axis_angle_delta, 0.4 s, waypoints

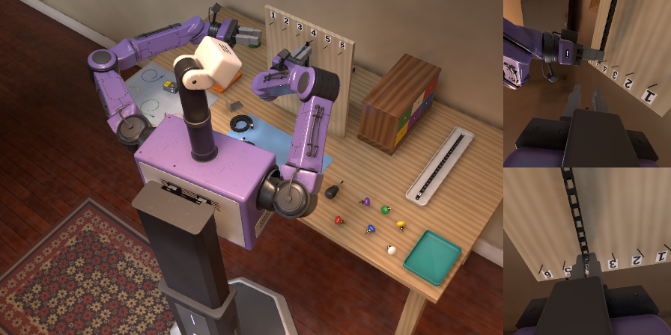R 647 -3 383, 98 -18 0, 18 98 0, 11. L 585 144 434, 24 -97 0, 97 24 -1, 25. Base. Camera -662 -608 1597, 52 34 -78, 48 -88 -7

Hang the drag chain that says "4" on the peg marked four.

right position: 0.7 -0.2 -0.2; gripper: 0.0
left position: 0.0 0.0 0.0; rotation: -0.18 -0.95 -0.27 0.1
base: 0.0 0.0 0.0
